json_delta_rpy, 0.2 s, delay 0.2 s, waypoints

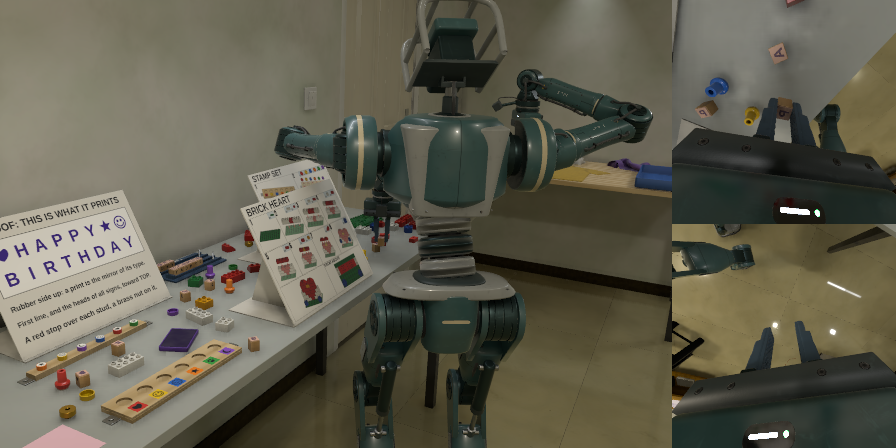R 338 -300 343, 1 1 -100, 100 2 1, 31. L 396 96 65, 0 0 -100, -23 -97 0, 19. Base. Camera -1485 371 633, 96 -7 -27, -6 -100 2

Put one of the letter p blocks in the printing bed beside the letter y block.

{"right": {"position": {"x": 0.0, "y": 0.7, "z": -0.3}, "rotation": {"roll": 0.1, "pitch": 0.5, "yaw": -0.5}}, "left": {"position": {"x": -4.8, "y": 87.5, "z": 48.6}, "rotation": {"roll": 0.7, "pitch": -0.2, "yaw": 0.1}, "grip": 0.09}, "base": {"forward": -0.3, "left": 0.2, "turn_left": 0.0}}
